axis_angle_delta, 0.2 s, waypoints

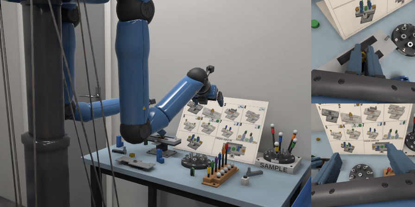R 537 -131 291, 76 37 -53, 44 -90 0, 94. L 525 138 104, 67 -38 -64, -49 -87 -1, 13. Base. Camera -596 -1072 549, 65 73 -18, 75 -66 1

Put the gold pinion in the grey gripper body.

right position: 0.0 0.0 0.0
left position: 0.0 0.0 -0.5; gripper: 0.6
base: 0.0 0.0 0.0
